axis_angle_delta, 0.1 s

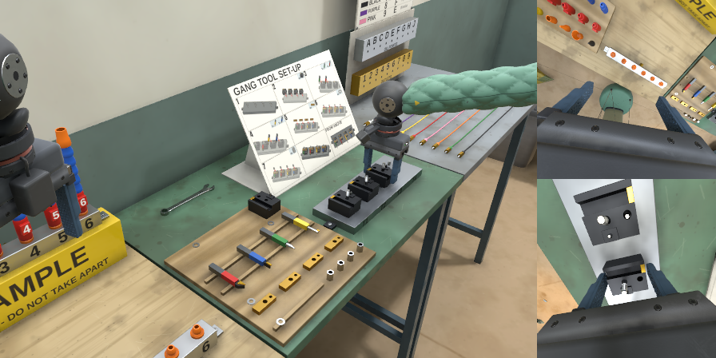R 502 -831 905, 0 0 -100, 95 -30 0, 68. L 744 6 1207, 0 0 -100, 0 -100 0, 110. Camera 350 268 1559, 33 -78 -53, -92 -40 0

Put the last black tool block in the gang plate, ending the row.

right position: 0.0 -0.1 2.0; rotation: -0.35 -0.93 -0.11 0.1
left position: 0.0 0.0 0.0
